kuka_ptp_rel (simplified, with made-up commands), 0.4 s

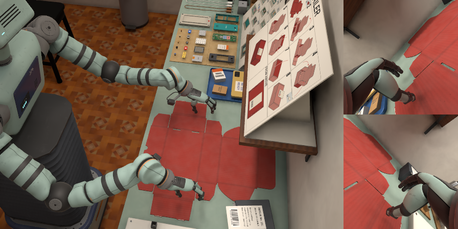R joints 54 24 -14 76 35 -77 46, 709 -207 853, 23 0 -97, 97 -1 23, 54, tips 13 6 105, 18 72 105, 3 73 105. L joints 53 15 -6 72 26 -73 38, 715 184 834, 24 -1 -97, -97 1 -24, 55, tips 13 -6 105, 18 -73 106, 4 -73 105. Torso joints 194. Base. Camera 748 -770 1935, -11 63 -76, 99 16 -1

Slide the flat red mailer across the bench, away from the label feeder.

R: PTP_REL {A1 -1.09, A2 -0.76, A3 -1.53, A4 -4.03, A5 -3.39, A6 6.85, A7 -1.27}
R: GRIP(54.9)
L: PTP_REL {A1 -0.55, A2 -0.16, A3 -0.86, A4 -2.53, A5 -1.45, A6 3.74, A7 -0.63}
L: GRIP(55.1)
